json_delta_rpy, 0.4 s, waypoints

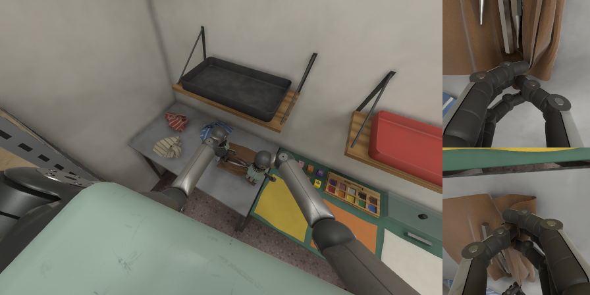R 532 20 47, 12 8 -99, -98 14 -10, 0, tips 0 -7 145, 23 -8 142, 0 10 149, -23 -4 144. L 580 218 47, 11 -2 -99, -99 13 -11, 0, tips 0 8 146, 23 6 143, 0 -8 148, -23 10 141. Base. Head 23 54. Camera 122 29 845, 53 22 -82, 39 -92 0

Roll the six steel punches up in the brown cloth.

{"right": {"position": {"x": 27.2, "y": -6.5, "z": 8.9}, "rotation": {"roll": 3.1, "pitch": -7.4, "yaw": -0.6}, "thumb": {"thumb_x": 0.0, "thumb_y": 21.7, "thumb_z": -13.1}, "index": {"index_x": 0.0, "index_y": -0.3, "index_z": -0.1}, "middle": {"middle_x": 0.0, "middle_y": -20.3, "middle_z": -8.7}, "ring": {"ring_x": 0.0, "ring_y": -6.1, "ring_z": -3.6}}, "left": {"position": {"x": 19.7, "y": -2.3, "z": 10.1}, "rotation": {"roll": -0.7, "pitch": -5.7, "yaw": -0.4}, "thumb": {"thumb_x": 0.0, "thumb_y": -23.3, "thumb_z": -13.5}, "index": {"index_x": 0.0, "index_y": 4.1, "index_z": -2.5}, "middle": {"middle_x": 0.0, "middle_y": 18.0, "middle_z": -7.7}, "ring": {"ring_x": 0.0, "ring_y": -0.1, "ring_z": 0.0}}, "base": {"forward": 0.0, "left": 0.1, "turn_left": 0.0}, "head": {"pan": -0.1, "tilt": -0.1}}
